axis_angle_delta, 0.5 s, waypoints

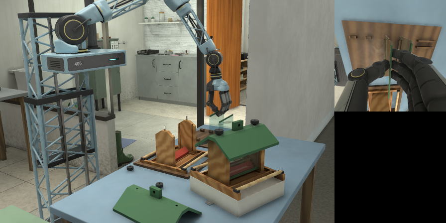R 523 555 147, 11 1 -99, 99 12 11, 0, tips 0 -12 175, 30 8 177, 0 8 177, -30 8 177. Base. Camera 1483 -933 609, -65 72 -25, 75 66 -3

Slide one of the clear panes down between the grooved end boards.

position: -0.2 -2.7 13.8; rotation: 0.68 0.51 0.53 0.6; thumb: 0.0 2.8 -1.7; index: 0.0 -1.7 -0.8; middle: 0.0 -1.6 -0.7; ring: 0.0 -1.4 -0.7
base: 0.0 0.0 0.0
